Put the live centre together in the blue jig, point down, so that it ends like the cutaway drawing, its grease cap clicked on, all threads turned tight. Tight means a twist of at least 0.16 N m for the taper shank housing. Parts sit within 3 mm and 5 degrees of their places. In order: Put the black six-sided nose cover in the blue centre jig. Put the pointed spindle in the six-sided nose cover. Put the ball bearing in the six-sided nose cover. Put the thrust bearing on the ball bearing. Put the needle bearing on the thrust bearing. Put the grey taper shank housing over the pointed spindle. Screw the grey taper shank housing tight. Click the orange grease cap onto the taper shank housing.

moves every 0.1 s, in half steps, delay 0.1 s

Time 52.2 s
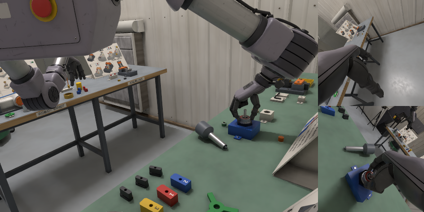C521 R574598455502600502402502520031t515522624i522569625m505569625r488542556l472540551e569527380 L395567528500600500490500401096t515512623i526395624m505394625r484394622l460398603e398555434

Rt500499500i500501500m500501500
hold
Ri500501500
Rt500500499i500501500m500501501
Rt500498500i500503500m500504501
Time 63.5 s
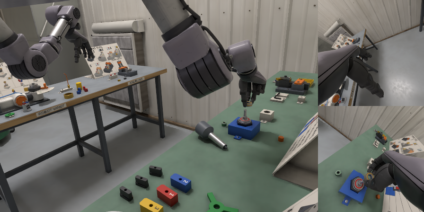C521 R575583456500600500566500575023t515527624i522565625m505565625r488543556l472540551e519529366 L406541534500600500471500404096t515512623i526395624m505394625r484394622l460398603e391530440

hold
hold
hold
R500504500502502500500
R498510499503502497500
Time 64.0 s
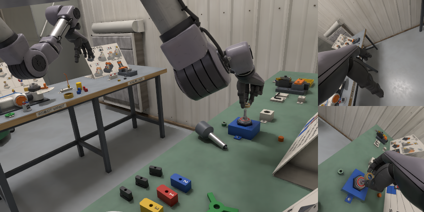C521 R574584455500600500566500575023t515527624i522565625m505565625r488543556l472540551e519529366 L406541534500600500471500404096t515512623i526395624m505394625r484394622l460398603e391530440

R496522499
R498532499
R500536502
R500532500
R500526500
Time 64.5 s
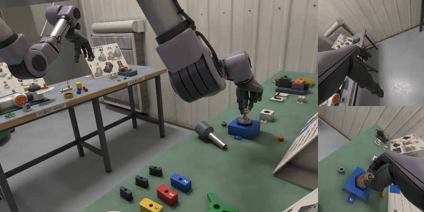C521 R574592455501600502567498574023t515527624i522565625m505565625r488543556l472540551e515531367 L406541534500600500471500404096t515512623i526395624m505394625r484394622l460398603e391530440

R500518500
R500514500
R500512500
R500512500
R500508500
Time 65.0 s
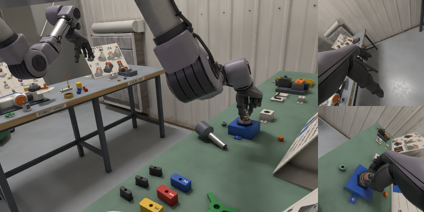C521 R574596455501600502567498574023t515527624i522565625m505565625r488543556l472540551e514532369 L406541534500600500471500404096t515512623i526395624m505394625r484394622l460398603e391530440

R500504500
R500502500
hold
hold
Rt501519495i499492498m500489496
Rt500501500i500499500m500499500
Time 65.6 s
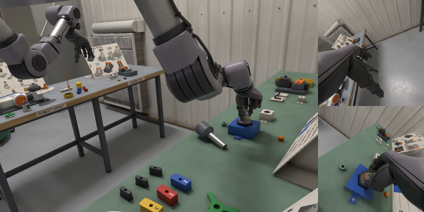C521 R574596455501600502567498574023t515527624i522565625m505565625r488543556l472540551e514532369 L406541534500600500471500404096t515512623i526395624m505394625r484394622l460398603e391530440

Rt500499500i500501500m500501500
hold
Rt500500499i500501500m500501500
Ri500501500
Rt500496500i500505500m500505500
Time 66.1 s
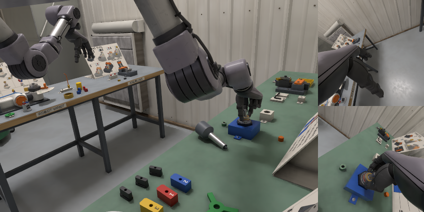C521 R574596455501600502567498574028t515524624i522567625m505567626r488543556l472540551e514532369 L406541534500600500471500404096t515512623i526395624m505394625r484394622l460398603e391530440

Rt500493500i501508500m500508499r500498505l500499504
Rt500494500m500506499r500497506l501497505
Rt500498500i500503500r500498508l501498506
Rl500499504
Rr500500504l500500503
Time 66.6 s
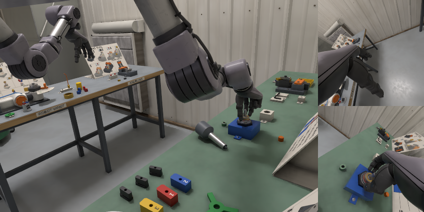C521 R574596455501600502567498574041t515518624i523574625m505575625r489540563l473538557e514532369 L406541534500600500471500404096t515512623i526395624m505394625r484394622l460398603e391530440

R500488500l500500502
R498466500
R485462514
R460480537
R444508554499500502500
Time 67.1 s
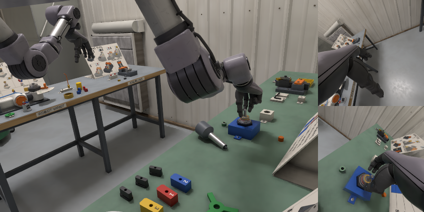C521 R573591456501600502567498574041t515519624i523574625m505575625r489540566l473538559e514532368 L407542534500600500471500404096t515512623i526395624m505394625r484394622l460398603e391530440

R442528554
R452532547498500500500
R458530538
R470522526498500500500
R485510512
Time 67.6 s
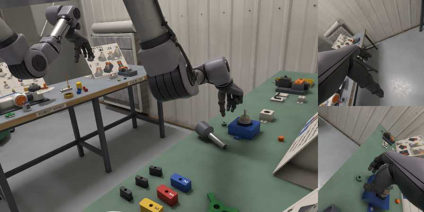C521 R560597469500600500567500574041t515519624i523574625m505575625r489540566l473538559e503536381 L406541534500600500471500404096t515512623i526395624m505394625r484394622l460398603e391530440

R497502503
hold
hold
R503512503t500501500i500499500m500499500
R506524507
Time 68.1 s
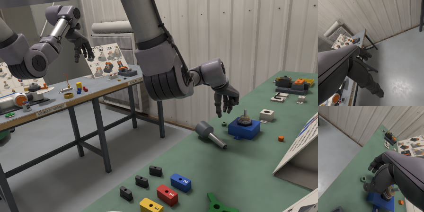C521 R558598470500600500567500574041t515519624i523574625m505575625r489540566l473538559e501536383 L406541534500600500471500404096t515512623i526395624m505394625r484394622l460398603e391530440

R506532509t501509499i500496500m500496499r500500499l500500499
R506536507t500501500i500499500m500499500r500500501l500500501
R505534503r500500501
R502530501t501511498i500494499m500494499r500500499l500500499
R500526500t500500501i500499500m500499500r500500499l500500499
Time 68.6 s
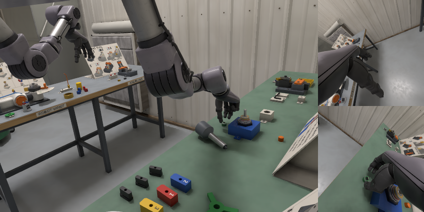C521 R559607472500600500567500574035t515522624i523572625m505573625r489540566l473538560e501535388 L406541534500600500471500404096t515512623i526395624m505394625r484394622l460398603e391530440

R500518500t500504500i500498500m500498500
R500510500t499495501i500502501m500502501r500500501l500500501
hold
Ri500501500
hold
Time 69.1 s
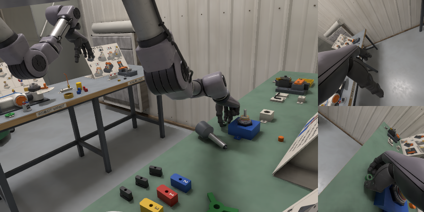C521 R559610472500600500567500574032t515523624i523571625m505571625r489540566l473538560e501535390 L406541534500600500471500404096t515512623i526395624m505394625r484394622l460398603e391530440

Rt500502500i500497500m500498500
Rt500505500i500495500m500495500
Rt500505500
Rt500505500i500495500m500495500
Rt500504500i500495500m500495500
Rt500504500i500495500m500495500
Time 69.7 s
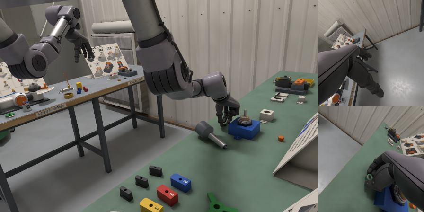C521 R559610472500600500567500574020t515529624i522564625m505565625r489540566l473538560e501535389 L406541534500600500471500404096t515512623i526395624m505394625r484394622l460398603e391530440

Rt500504500i499495500m500495500
Rt500504500i499495500m500495500
Rt500501500i500499500m500499500
Rt501507498i500497499m500498499r500500499l500500499
Rt502514495i500494497m500495497r500500497l500500497
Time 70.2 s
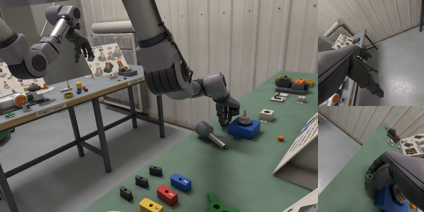C521 R559610472500600500567500574015t515531625i522560626m505560626r489540566l473538560e501535389 L406541534500600500471500404096t515512623i526395624m505394625r484394622l460398603e391530440

Rt502518494i499491497m500492496
R500496500r500500497l500500497
R501476498502500500500i499490497r500500497l500500498
R505452495r500500497l500500498
R513428486r500500497l500500498
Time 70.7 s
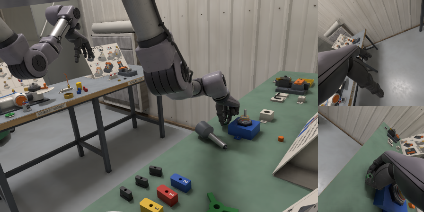C521 R559608472500600500567500574012t515533624i522560626m505560625r489540562l473538556e501535388 L406541534500600500471500404096t515512623i526395624m505394625r484394622l460398603e391530440

R520414480501498498500
R525410475r500501497l500501498
R529416468501500498500
R539440457502500500500
R547468449502500500500r500501499l500501498
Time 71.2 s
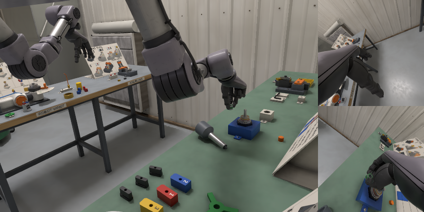C521 R565585465502600502567497575012t515533624i522560626m505560625r488541557l473539553e510534373 L406541534500600500471500404096t515512623i526395624m505394625r484394622l460398603e391530440

R545488451502500500500
R537496460
R523500476r500501499l500501499
hold
hold
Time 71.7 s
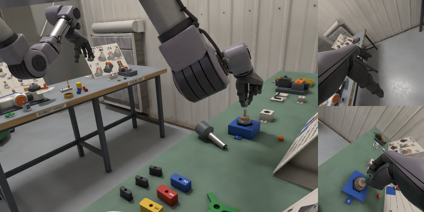C521 R574583455503600503566496575012t515533624i522560626m505560625r488542556l472540551e518530364 L406541534500600500471500404096t515512623i526395624m505394625r484394622l460398603e391530440

hold
hold
R500504498
R500510498502498501500
R500520498
R500526498500500502500
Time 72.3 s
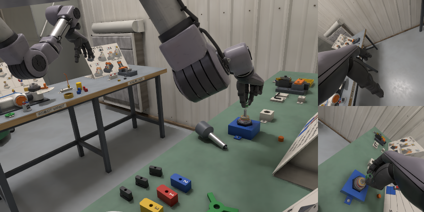C521 R574584455502600504566496575012t515533624i522560626m505560625r488543556l472540550e518530363 L406541534500600500471500404096t515512623i526395624m505394625r484394622l460398603e391530440

R498526500
R500522500
R500520500
R500518500
R500514502
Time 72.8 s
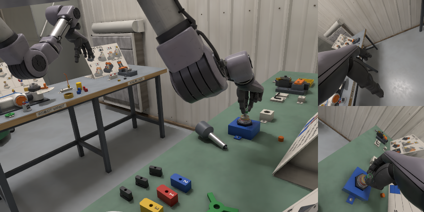C521 R574591455501600504566496575012t515533624i522560626m505560625r488543556l472540550e516531366 L406541534500600500471500404096t515512623i526395624m505394625r484394622l460398603e391530440

R500512500
R500506500
hold
hold
R500502500t500508498i500495499m500496499
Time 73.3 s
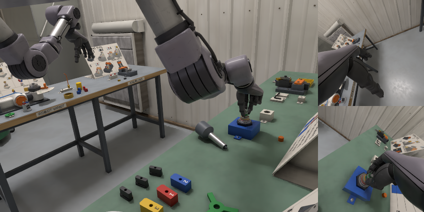C521 R574593455501600504566496575012t515533624i522560626m505560625r488543556l472540550e515531366 L406541534500600500471500404096t515512623i526395624m505394625r484394622l460398603e391530440

Rt499500500i500499500m500499500
Rt500499500i500501500m500501500
hold
Rt501500500i500501500m500501500
Rt500499500i500501500m500501500
R500500500t500495500i501505500m500505500
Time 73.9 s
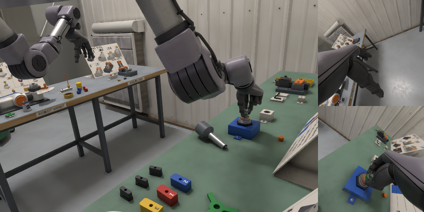C521 R574593455501600504566496575016t515531624i522562626m505561625r488543556l472540550e515531366 L406541534500600500471500404096t515512623i526395624m505394625r484394622l460398603e391530440

Rt500491500i501509500m500509500r500498505l500499504
Rt500491500i501510500m500510500r500499505l501497505
Rt500495500r500499505l501498506
Rr500499505l500499505
Rr500499505l500500504
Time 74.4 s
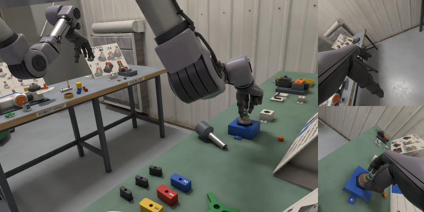C521 R574593455501600504566496575036t515521624i523573626m505572625r489541562l473538557e515531366 L406541534500600500471500404096t515512623i526395624m505394625r484394622l460398603e391530440

hold
Ri500499500
R500486500
R498462499502502501500
R486446485508506508500
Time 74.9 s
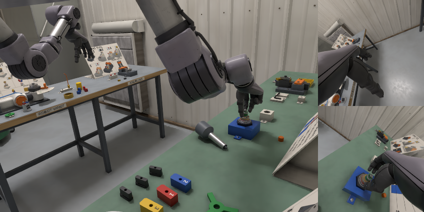C521 R574589455501600505567496574036t515521624i523572626m505573625r489540566l473538559e516531365 L406541534500600500471500404096t515512623i526395624m505394625r484394622l460398603e391530440

R466446463515514519500
R442462445521518526500
R430484435523520527500
R423508431528520528500
R425532432527520526500
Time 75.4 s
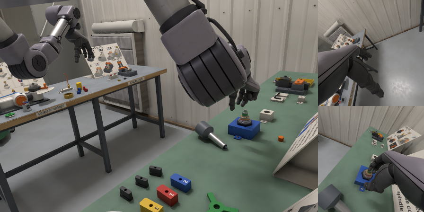C521 R559581443484596524578497563036t515521624i523572626m505573625r489540566l473538559e518523340 L406541534500600500471500404096t515512623i526395624m505394625r484394622l460398603e391530440

R435550438527520524500
R449562453526518522500
R461566462525516518500
R470560471522512515500
R478542479515508509500
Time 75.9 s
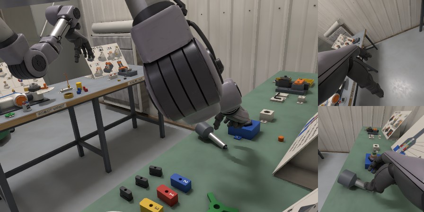C521 R546594432474585546586499550036t515521624i523572626m505573625r489540566l473538559e506523330 L406541534500600500471500404096t515512623i526395624m505394625r484394622l460398603e391530440

R489520490505504505500
hold
R500498502500500500500
R500500500
hold
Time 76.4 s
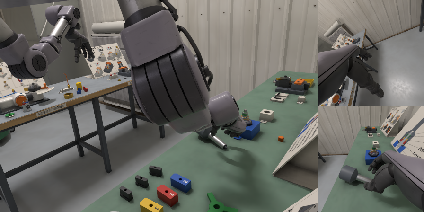C521 R544598430473582550588500548036t515521624i523572626m505573625r489540566l473538559e502525329 L406541534500600500471500404096t515512623i526395624m505394625r484394622l460398603e391530440

hold
R505510503
R508524506500498500500
R510534508
R510538506500498500500
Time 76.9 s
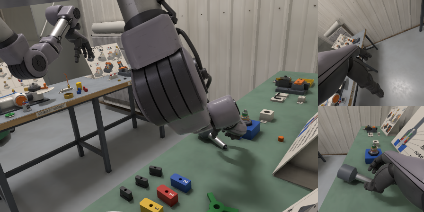C521 R545601431472582550587500549036t515521624i523572626m505573625r489540566l473538559e501526331 L406541534500600500471500404096t515512623i526395624m505394625r484394622l460398603e391530440

R507536502
R502530501
R500526500
R500518500
R500510500
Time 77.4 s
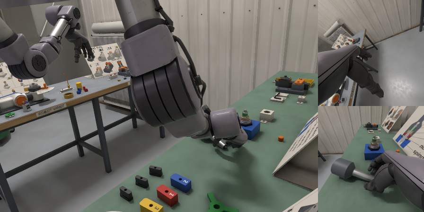C521 R546610432472582550587500549036t515521624i523572626m505573625r489540566l473538559e500529337 L406541534500600500471500404096t515512623i526395624m505394625r484394622l460398603e391530440

hold
hold
Rt500502500i500496500m500500501
Rt500505500i499493500m500496501
Rt500505500i499493500
Rt500505500i499493499m500495500
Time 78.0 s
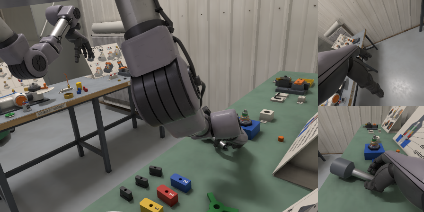C521 R547610432472582550587499550029t515524624i522567626m505570625r489540566l473538559e500530338 L407541534500600500471500404096t515512623i526395624m505394625r484394622l460398603e391530440

Rt501500500i499493499m500495500
Rt500499500i499494500m500495500
Ri500498500m500495500
Ri500501500m500495500
Rm500495500
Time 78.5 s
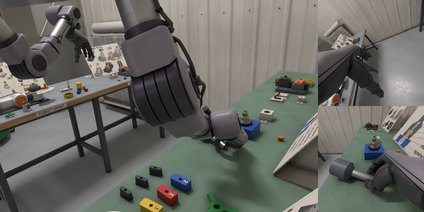C521 R547610432472582550587499550022t515525625i522561626m505564625r489540566l473538559e500530338 L407541534500600500471500404096t515512623i526395624m505394625r484394622l460398603e391530440

Rm500496501
Rm500496501
Rt500502500i500498500m500501500
Rt501516496i499492497m500494497r500500499l500500499
Rt503530490i499485495m500488494r500500497l500500497
R497502497t504537484i498481492m500483491
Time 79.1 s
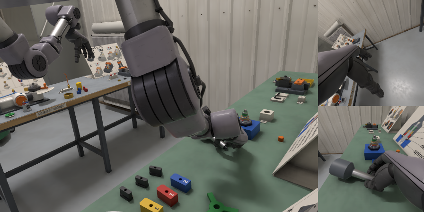C521 R546610432472582550587499550017t515528624i522560625m505560625r489540565l473538559e500530338 L406541534500600500471500404096t515512623i526395624m505394625r484394622l460398603e391530440

R499490496494500500500r500500497l500500498
R497476497489500499500i498480491m500482491r500500497l500500498
R498456500486500495500l500500498
R497444503485500491500t505535484r500500497l500500498
R496436509482500488500
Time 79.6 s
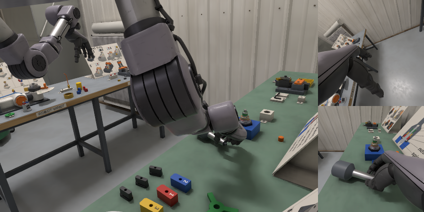C521 R546604432474586543587501549015t514529624i522559625m505559624r489540560l473538555e501528334 L406541534500600500471500404096t515512623i526395624m505394625r484394622l460398603e391530440

R495430512481498488500i498481492r500501497l500501498
R492428518479498489500
R489436523479498489500
R480448536479500489500t506536484r500501499l500501498
R475458548481500488500
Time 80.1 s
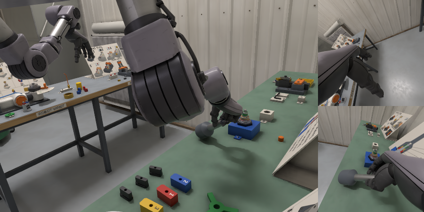C521 R544590434483594528587501549014t514529624i521558625m505558624r488541557l473539553e500528334 L406541534500600500471500404096t515512623i526395624m505394625r484394622l460398603e391530440

R471472555483500490500
R471482557485498491500i499484493r500501499l500501499
R472492553488500493500
R473498548490500494500
R477502539491500496500
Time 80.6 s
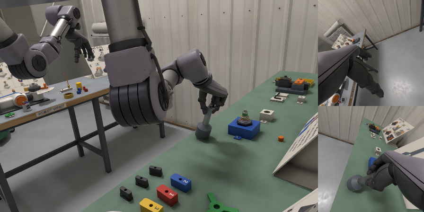C521 R537584447492599514587500549013t515530624i521557624m505559624r488543556l472540550e486537354 L406541534500600500471500404096t515512623i526395624m505394625r484394622l460398603e391530440

R481504530493500498500
R488504518
hold
hold
hold
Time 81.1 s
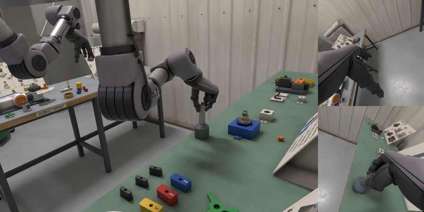C521 R533585453495599508587501549012t515530624i521556624m505558624r488543556l472540550e479539363 L406541534500600500471500404096t515512623i526395624m505394625r484394622l460398603e391530440

R504482501500496500500
R511460501500490500500
R524438504501480498500
R534428506501470496500
R540422502499466496500
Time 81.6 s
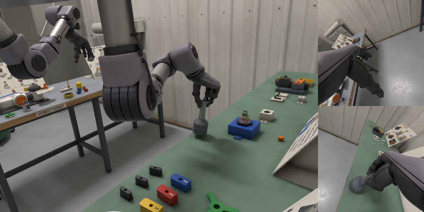C521 R536577454495600508582500558012t515530624i521556624m505559625r488543556l472540550e487538361 L406541534500600500471500404096t515512623i526395624m505394625r484394622l460398603e391530440

R542422502499464496500
R545430505499466496500
R551438506500466494500
R561450505501466496500
R567462504501464496500
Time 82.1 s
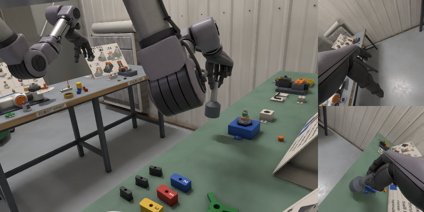C521 R546562454497600506562497579012t515530624i521556624m505559625r488543556l472540550e509533356 L406541534500600500471500404096t515512623i526395624m505394625r484394622l460398603e391530440

R575478503501464496500
R576490505501466496500
R573494504501468496500
R567492505503470495500
R559492504503474495500t504535484i499485494
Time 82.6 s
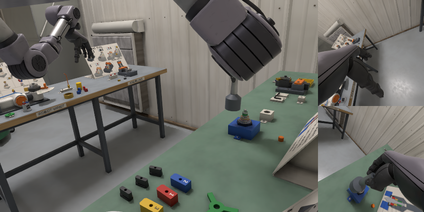C521 R566558455500600505531495595012t515530624i521556624m505559625r488543556l472540550e539512351 L406541534500600500471500404096t515512623i526395624m505394625r484394622l460398603e391530440

R546494503503480497500
R527494501
R511494501500498500500
hold
hold
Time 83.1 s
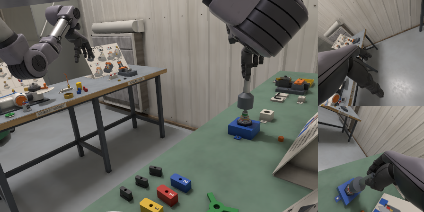C521 R574558455500600506520494598012t515530624i521557625m505559625r488543556l472540550e543507351 L406541534500600500471500404096t515512623i526395624m505394625r484394622l460398603e391530440

hold
hold
hold
R502494501
R505494503
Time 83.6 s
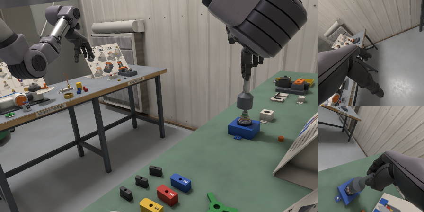C521 R574558455501600506520494598012t515530624i521557625m505559625r488543556l472540550e543507351 L406541534500600500471500404096t515512623i526395624m505394625r484394622l460398603e391530440

hold
R502492501
hold
hold
R498498500499498494500
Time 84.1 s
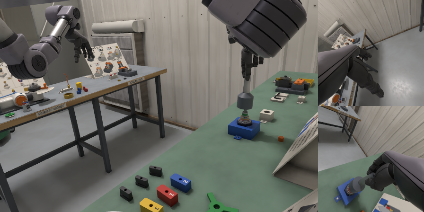C521 R574558456501600506520494598012t515530624i521557625m505559625r488543556l472540550e543507352 L406541534500600500471500404096t515512623i526395624m505394625r484394622l460398603e391530440

R494504500498500490500
R492518502498500492500
R496528501
R500534502
R504530501
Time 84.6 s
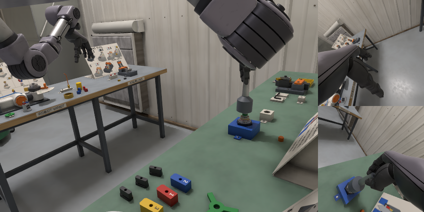C521 R573562455505600505520494598012t515531624i521557625m505559625r488543556l472540550e538513353 L406541534500600500471500404096t515512623i526395624m505394625r484394622l460398603e391530440

R502522501
R500514502t503534484m500482490
R500510502
R502508500
R502506500
